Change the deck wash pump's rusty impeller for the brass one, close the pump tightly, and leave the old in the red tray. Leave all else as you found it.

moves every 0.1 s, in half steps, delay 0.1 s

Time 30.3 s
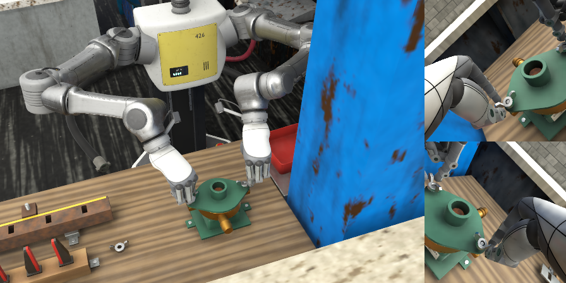C542 R478698421505600494564492424000t516538635i518556636m507547581r489543572e380659486 L519698436501600492491508599001t516463634i518440636m506453580r489456572e573652532

R501496504500498500500t502522491i504479491m500500496 L501498504500498500500t501496500
R502496503500488500500t502524491i504477490r500500497 L501496504500488500500t500496500i500502499
R503494500500476500500t502523491m500500497r500500497 L502494506500476500500t501493498i502510497m500500499r500500499
R504490502500470500500t502523491m500500497r500500497 L500492507500470500500t501485494i503518493m500500496r500500497
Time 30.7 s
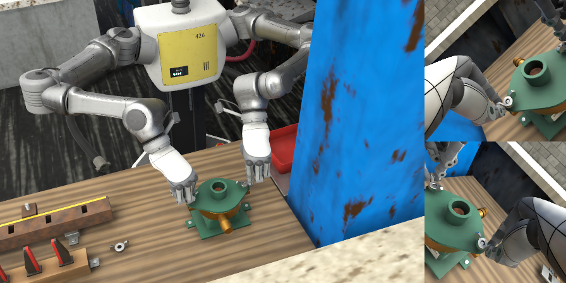C542 R478698420505600494567492426000t517539634i518555635m507547577r489544569e380659486 L519698436501600492488508599000t517461635i518443636m506453580r489456572e573651532

R504486502498470501500t502523491m500500497r500500497 L499490508500472500500t502477490i504523489r500500497
R504474502t503523491m500500497r500500497 L499478508500482500500t502478491m500500497r500500497
R500462507499492498500t503523491m500500497r500501497 L499470513499494498500t502478491i504524489m500500497r500500497
R487470531500498500500t502523491m500500497r500501497 L496472532499506498500t502478492m500500497r500500497
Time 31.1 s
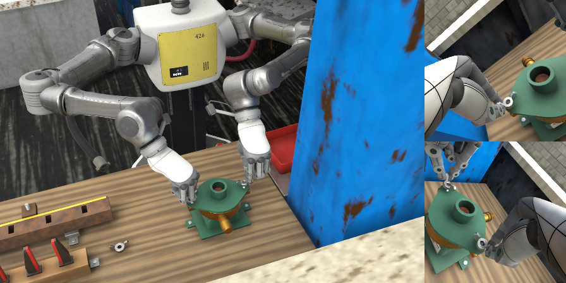C542 R478695420506600495579492439000t517539634i519554635m507547573r489544564e381658486 L519695437502600493469508595000t517459634i519445636m506453576r489456568e569646531

R475482554t502523491m500500497e462484519 L489482557500514500500t502478492m500500497r500500497e533498519
R464490577t502523491m500501497r500501498e440486533 L481490581500520500500t502478491m500500497r500499497
R458498593t503523491e436488538 L479500598500522500500t502478491m500500497r500499497
R458522593t503523491r500501499 L479524598501522502500t503478491m500500497r500499497
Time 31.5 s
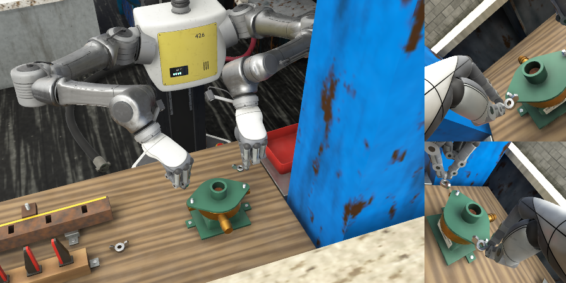C542 R473692432506600494580491440000t517539634i519554635m507548569r489545561e369655492 L516692449502600491479509597000t517460634i519445636m506453572r489456564e578644537

R461548581t503523491r500501499 L481550584503518500500t503478491i503523489m501500497
R475574552t503523491 L490574551503512500500t503478491m500499497r500499498
R488590525t503523491 L496588525t503478491m500499498
R499588508t503523491 L500586510t503478491r500498499
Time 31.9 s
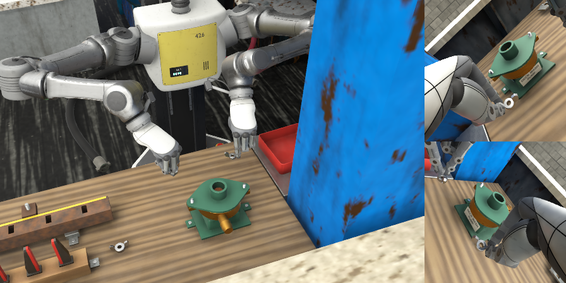C542 R466703446506600494579491440000t517539634i519554635m507548568r489546560e360660498 L512703464501600491490509599000t517460634i518445636m507452568r489455561e584650540

R501572504t503523491i503479490 L501570504t503478491
R501550504 L501550504t503478491
R501536504 L501536504500502500500t503478492i504523490
R502528503 L500526503t503478491
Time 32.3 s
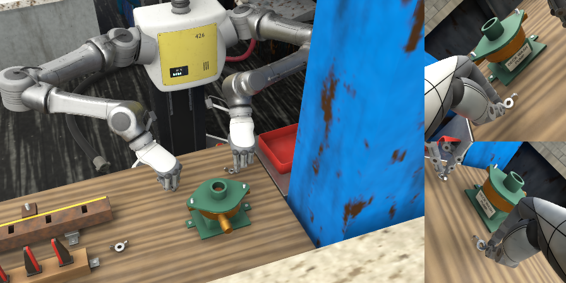C542 R466717446506600495580492440000t517539634i519554635m507548568r489546560e359666497 L512717464501600492490508599000t517460634i518445636m507452568r489453560e584656538

R500524503e507510495 L501522502t503478491
R500514503 L501514502t503478491
Lt503477491
Lt503477491i504522490
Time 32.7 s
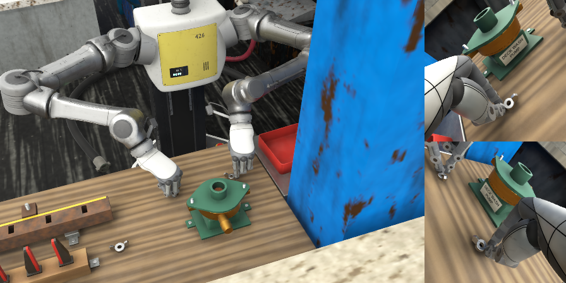C542 R465721446506600495580492440000t517539634i519554635m507548568r489546560e359667497 L512721464501600492491508599000t517460634i518445635m507452568r489453560e584658538

hold
Rt503518494i503483493 Lt503483494i503517493
R501496502t501506498i501494498 Lt501494498i501506498
Rt500499500i501500500 L501496502t500501500i501500500
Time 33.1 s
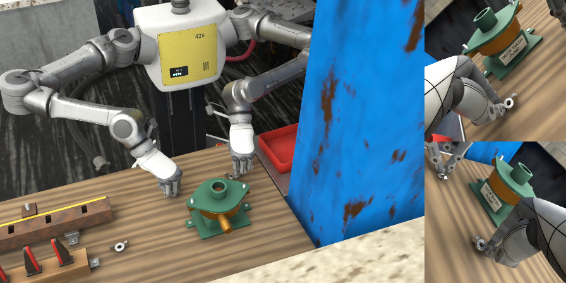C542 R465721446506600495580492440000t517539634i518555635m507548568r489546560e359667497 L512721464501600492491508599000t517460634i518445636m507452568r489453560e584658538

R501496502i501500500 Li500499500
Ri500501500
Rt500499500 Lt500501500
R501494502t500497499i500502499 L500494503t500503500i500498500
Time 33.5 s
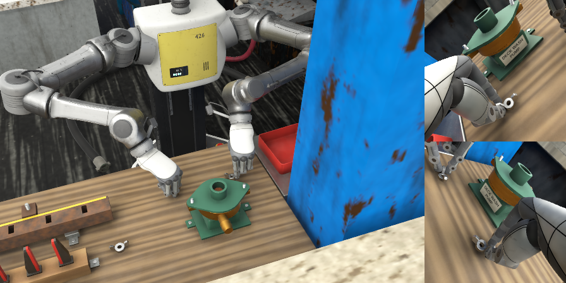C542 R466721446506600495580492440000t516537634i519557636m507548568r489546560e359667497 L512721464501600492491508599000t516462634i518443636m507452568r489453560e584658538

R501476502t499493499i499510499m500499503r500499503 L500476503t499507500i499492500m500501503r500502503
R502456503t499492500i498514500m500500505r500498506 L501456504t498509500i498486500m500501505r500503507
R501440504t498490500i498514500m500497506r500497507 L502442503t498510500i498487500m500501508r500503507
R501438504t499490500i499512500m500500507r500499506 L502440503t498510500i499488500r500501506
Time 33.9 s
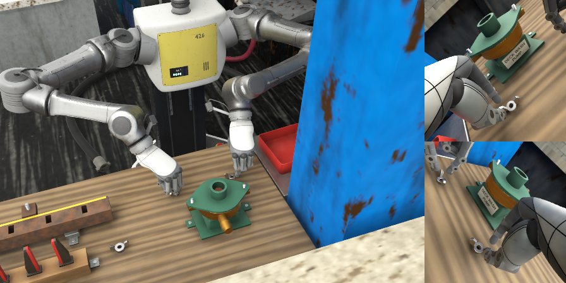C542 R466716446506600495580492440012t515530634i517568635m507547572r489544564e359663497 L512716464501600492491508599011t515470634i517433636m507453572r489456565e584654539

R501460502t498490500i499510500r500500505 L501460502t499510500i500490500m500499504r500500504
R501484502t499494500m500501504 L501484502i500492500m500500502r500500503
Rt500498500r500500502 Lm500500502
Rt500501500m500500502 Lt500500499m500500502
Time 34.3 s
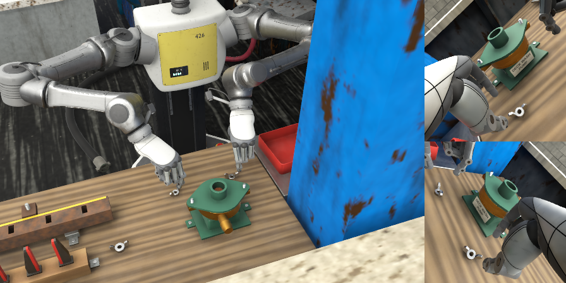C542 R466709446506600495580492440027t514520634i516579635m507547579r489544570e360661498 L512709464501600492491508599028t513481634i516421636m507453577r489456570e584652539

R501496502i500501500 Lt500498500m500500502
Rt500498501i501506501m500500505 Lm500500502
Rt498488502i502512502m499505524
Rt496478501i505523501m498530547 Lt500499500
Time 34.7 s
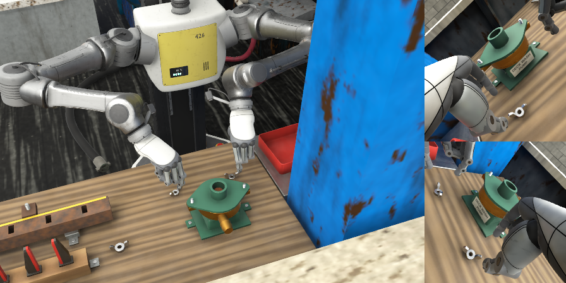C542 R466709446506600495580492440030t513519634i517584636m507547583r489544571e360661498 L512709464501600492491508599027t514479634i516420636m507453580r489456571e584652539

Rt496475499i507523500m500556547
Rt497482497i506515498m501553527
Ri504509498m502536507
Rm501516500
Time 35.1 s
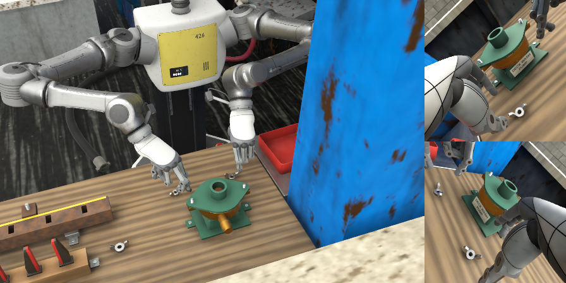C542 R466709446506600495580492440096t509492634i524607636m506602635r489544571e360661498 L512709464501600492491508599026t514479634i516420636m507453580r489456571e584652539

hold
R500496503t501504501i501500500m500497500 Lt500499500i500501500
R500482503t501508501i500495500m500492500 L504492502500498500500
R502464503t502511501i500492500m500489500 L506486501
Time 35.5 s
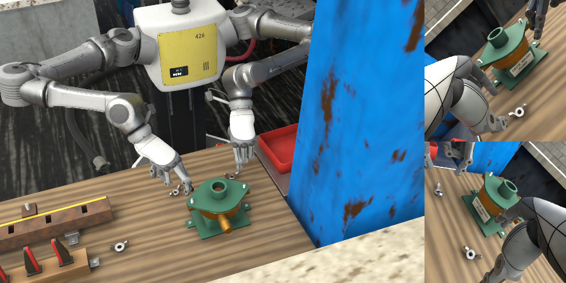C542 R466709446506600495580492440104t509491633i525612635m507611635r489544571e360661498 L512709464501600492491508599026t514479634i516420636m507453580r489456571e584652539

R506444501t502511500i500491500m500489500 L507480500503498500500
R509430499t502510500i500491500m500489500 L509478499503498500500
R526426492501500502500t502510500i500490500m500489500e535466483 L510474498503496500500
R545432481502500503500t502510500i500489500m500489500 L512472499503496500500
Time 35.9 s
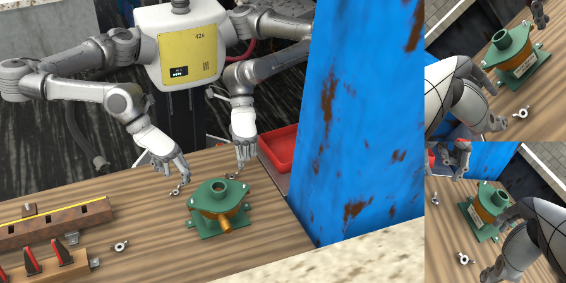C542 R466699446506600495579492440077t511505634i525600636m507597635r489544571e361657498 L513706464501600493490507599025t514478634i516420636m507453580r489456571e584650540

R564454470503500505500t501504500i500489500m500495500 L513468498503494500500
R575476464t501503500i500495500m500496500 L515468497504494502500
R580490464502500503500t500503500i500495500 L512466496503496500500
R580494464501500504500t499500500i500499500m500499500 L510468498503496500500
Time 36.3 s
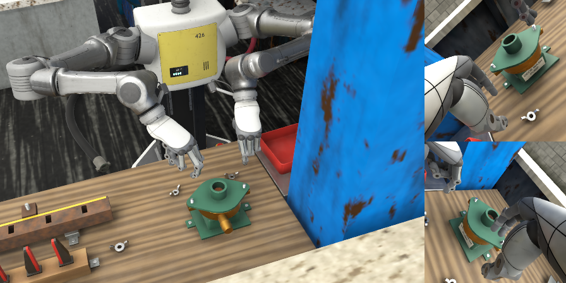C542 R478689440504600498580495440058t512513634i525588635m507587635r489544571e374653490 L516700463500600496486504599025t514478634i516420636m507453580r489456571e584647541

R572498467501500504500t500506500i500496500m500497500r500500499 L510470498503496500500
R564500470501500504500t500501500i500499500m500499500r500500501 L510474500503496500500
R550508477t500504500i500498500m500498500r500500501 L510476500
R537516484t500499500i500501500m500501500 L507480500503498500500
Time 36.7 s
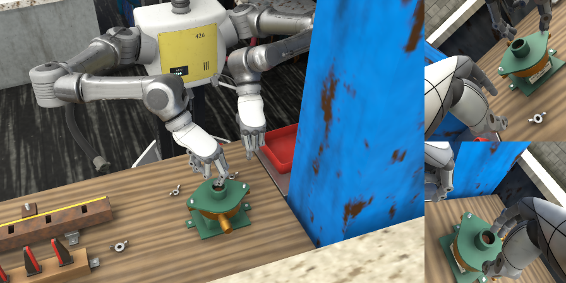C542 R492689432501600500580499440051t513517634i525585636m507584635r489544571e391653483 L518694462500600498483502599025t514478634i516420636m507453580r489456571e583644541

R522524489500502500500 L504482499503498500500
R511530495e515512494 L504484499
R503530500 L506488501500498500500
R500522503 L504492502
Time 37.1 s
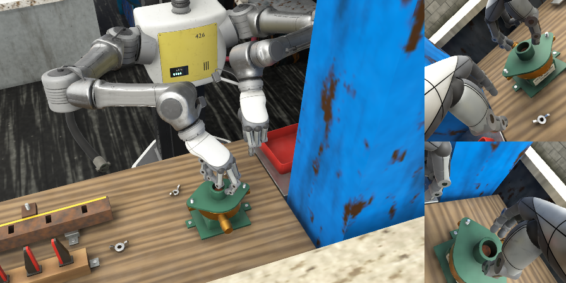C542 R498694429500600501580501439053t513517634i525585635m507585635r489544572e398655481 L519691461500600500482500598025t514478634i516420636m507453580r489456571e583643542

R500512503 L501494502
hold
hold
hold
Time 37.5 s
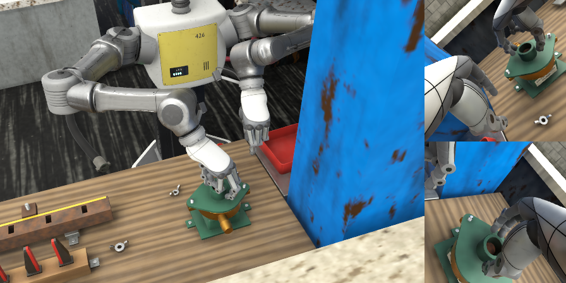C542 R498697429500600500580500439053t513516634i525585635m507585635r489544572e397656481 L520690461500600500481500598025t514478634i516420636m507453580r489456571e583642542

R500502503t500502500i500498500m500498500 Lt500498500i500503500
R500504503t501505500i500495500m500495500 Lt500497499i500504499
R501504502 Lt501491498i501509498m500500498r500500499
R501500502t501504500i500495500m500495500 Lt500499500i500502500m500500501r500500501
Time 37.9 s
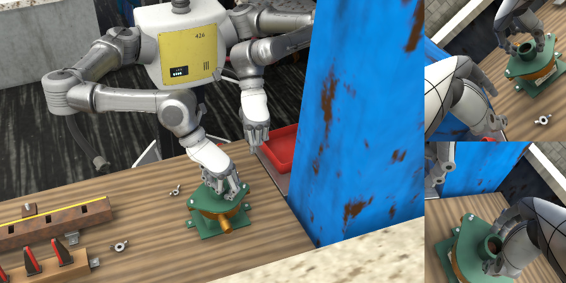C542 R498698429500600500580500439047t513519634i525582636m506582635r489544572e397657481 L520690461500600500481500598021t514476634i517424635m507453580r489456571e583642542

Rt501504500i500495500m500495500 Li500498501m500500501r500500501
Rt500499500i500495500m500495500 Li499496501
Ri500495500m500495500
Rt500501500i500499500m500499500
Rt501515498i500494499m500494498r500500498
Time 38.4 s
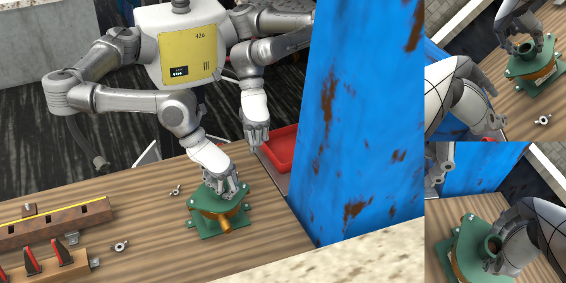C542 R498698429500600500580500439040t514520634i525576636m506576636r489544572e397657481 L520690461500600500481500598021t514475634i516423636m507453580r489456572e583642542

Rt503529493i499488497m500489496r500500497
Rt504536489i498483495m500484494r500500497
Rt503534489r500500497
R502496503t503535488i498481494m499482493r500500497
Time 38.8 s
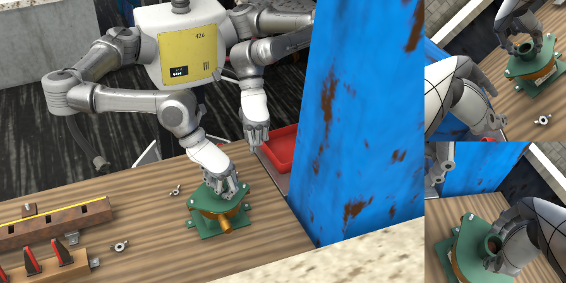C542 R498698429500600500580500439035t514524634i526575635m507575635r489544568e397657481 L519690461500600500481500598021t514475634i516423636m507453580r489456572e583642542

R502490503t503535488r500500497
R502478503t503535488r500500497
R500462503t503535488r500501497
R498450504t503535488r500501497
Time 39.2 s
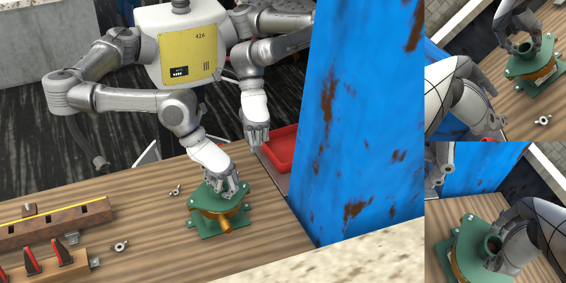C542 R498697429500600500580500439035t514524634i526575635m506575635r489544565e397657481 L520690461500600500481500598021t514475634i516423636m507453580r489456572e583642542

R492444503t503535488r500501497
R472456498t503535488
R447470494t503535488r500501498 L497498500
R421486489t503535488e445496516 L486498483
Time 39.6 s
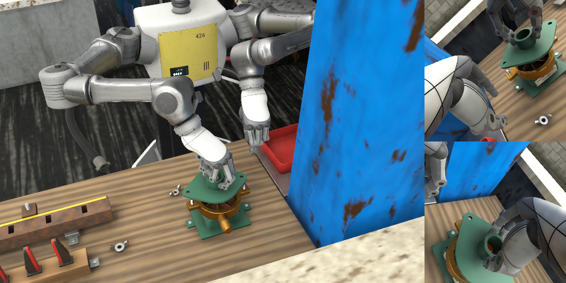C542 R494688429500600500580500439035t514524634i526575635m506575635r489545561e396653482 L520690461500600500481500598021t514475634i516423636m507453580r489456572e583642542

R404492489t503535488r499501499e435496522 L472498464
R395494486t503535488 L455500439
R395494486t503535488r500501500 L442500421
R400494487t503535488 L438500412
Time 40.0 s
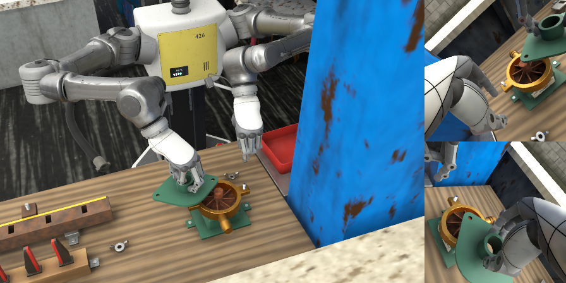C542 R475688426500600500580500439035t514524634i526575635m506575635r489546560e382652487 L513690451500600500481500598021t514476634i516423636m507453580r489456572e576643536

R406492488t503535488 L438502412
R420492490t503535488 L446506423
R434492493t503535488i497481494 L456512438497498500500
R453492496t503535488e481500511 L471526459
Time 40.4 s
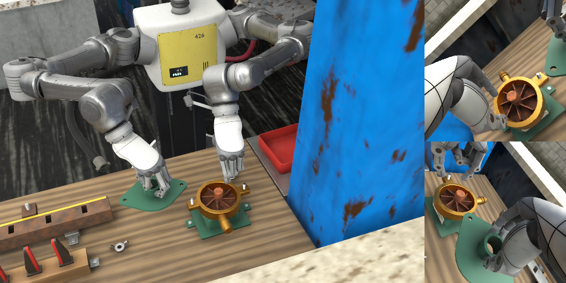C542 R454688422500600500580500439035t514524634i526575635m506575635r489547560e368653494 L500691432500600501481499598021t514476634i516423636m507453580r489456572e552647524

R469492497t503535488e489496508 L485540479
R486492500t503535488e497500502 L495544493
Rt503535488e503502498 L500536500
R501494504t503535488 L501520504
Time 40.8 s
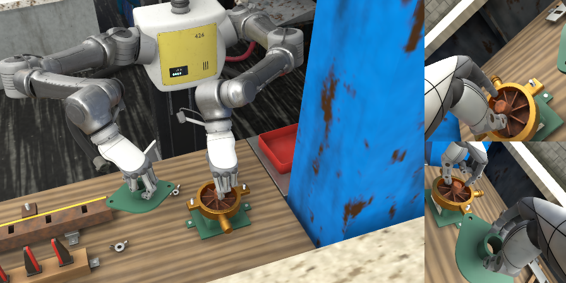C542 R450688422500600500580500439035t514524634i526575635m506575635r489547560e366653495 L498699429500600500480500598021t514476634i516423636m507453580r489456572e548651522

Rt503535488
Rt503535488
Rt503535488
Rt503535488
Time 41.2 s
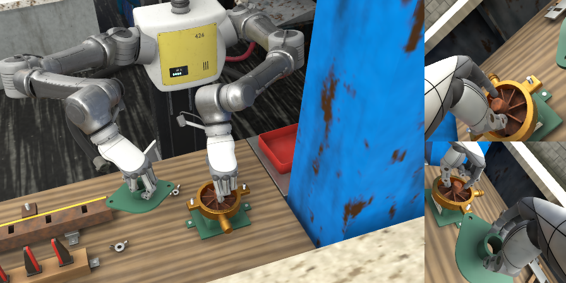C542 R450688422500600500580500439035t514524634i526575635m506575635r489547560e365653495 L498701429500600500480500598021t514476634i516423636m507453580r489456572e549652522

Rt503535488
R502492503t503535488
R503492505t503535488m500483494 L502496503
Rt503535488
Rt503535488
Rt503535488
Rt503535488
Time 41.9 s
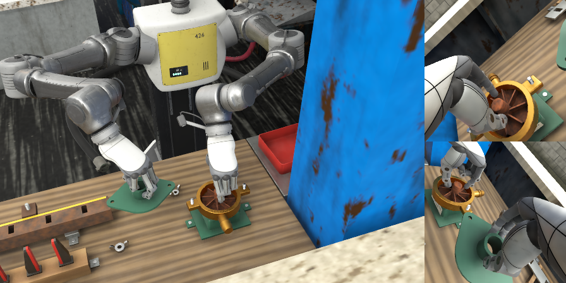C542 R450688422500600500580500439035t514524634i526575635m507575635r489547560e366653495 L498701429500600500480500598021t514476634i516423636m507453580r489456572e549652522

Rt503535488 L501500504t501496500i500504500
Rt503535488 L501502504t501494500i500506500
Rt503535488 L501504504i500506500
Rt503535488 Lt501496500i500506500
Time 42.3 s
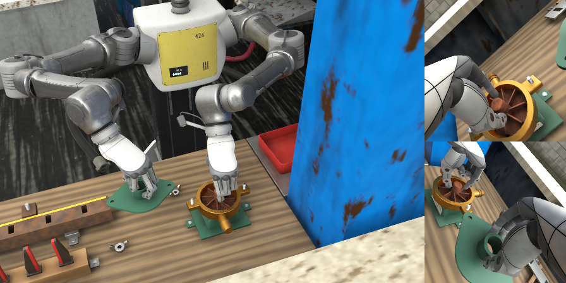C542 R450688422500600500580500439035t514524634i526575635m507575635r489547560e366653495 L498701429500600500480500598015t515471634i516427636m507453580r489456572e549652522

Rt503535488 Lt500496500i500506500
Rt503535488 Li501506500
Rt503535488 Lt500500499i500503499
Rt503535488 Lt501488496i502515495m500500498r500500498
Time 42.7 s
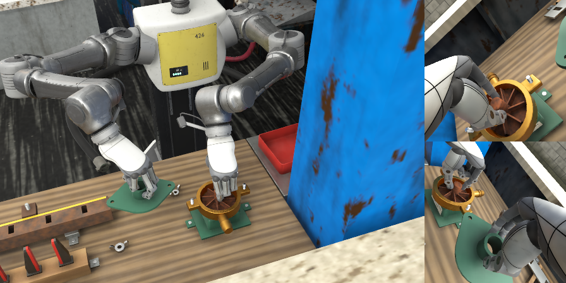C542 R450688422500600500580500439035t514524634i526575635m507575635r489547560e366653495 L498702429500600500480500598010t515469634i517432636m507453580r489456572e549652522

Rt503535488 Lt503474491i505526489m500500496r500500497
Rt503535488 Lt504466486i507533484r500500497
Rt503535488 L501484504t503467486m500500497r500500497
Rt503535488 L501464504t504467486m500500497r500500497
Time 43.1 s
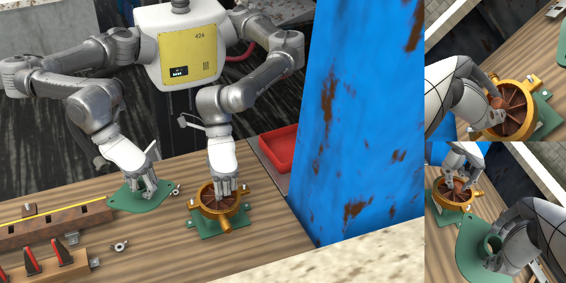C542 R450688422500600500580500439035t514524634i526575635m507575635r489547560e366653495 L498702429500600500480500598007t516467634i519434635m507453577r489456568e549652522

Rt503535488 L502444506t504467486m500500497r500500497
Rt503535488 L504432509t504467486m500500497r500500497
Rt503535488 L516440526t504467486m500500497r500499497
Rt503535488 L531458551500496500500t504467486m500500497r500499497
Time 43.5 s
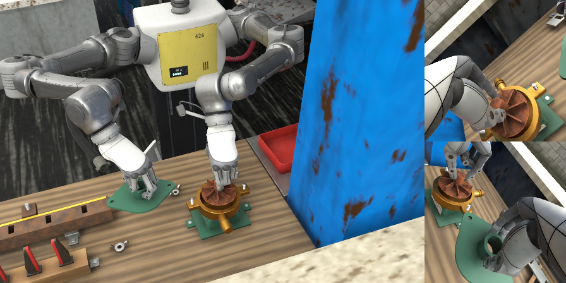C542 R450688422500600500580500439035t514524634i526575635m507575635r489547560e366653495 L499690431500600500480500598007t516467634i517434635m507452573r489456564e550646524

Rt503535488 L548476576500492500500t504467486m500500497r500499497
Rt503535488 L556486590501492502500t504467486m500500497
Rt503535488 L562494598501492502500t504467486m500499497r500499498
Rt503535488 L563498600503490500500t504467486
